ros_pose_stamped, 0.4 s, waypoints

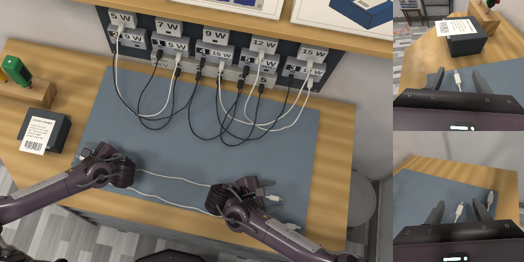R 427 -246 64, 34 -75 -57, -91 -41 -1, 62. L 426 338 61, 25 78 -58, 95 -30 1, 62. Base. Camera 149 -68 1202, 35 7 -93, 21 -98 0
right_pose: {position: {x: 0.4269, y: -0.2456, z: 0.0641}, orientation: {x: 0.743, y: -0.484, z: 0.389, w: 0.249}}
right_gripper: {position: 0.0618}
left_pose: {position: {x: 0.4262, y: 0.3377, z: 0.0614}, orientation: {x: -0.716, y: -0.525, z: -0.373, w: 0.268}}
left_gripper: {position: 0.0618}
base: {forward: 0.0000, left: 0.0000, turn_left: 0.000}

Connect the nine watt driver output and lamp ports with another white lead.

right_pose: {position: {x: 0.4267, y: -0.2455, z: 0.0634}, orientation: {x: 0.742, y: -0.486, z: 0.388, w: 0.251}}
left_pose: {position: {x: 0.4256, y: 0.3372, z: 0.0605}, orientation: {x: -0.716, y: -0.526, z: -0.373, w: 0.269}}
base: {forward: -0.0001, left: 0.0000, turn_left: 0.000}
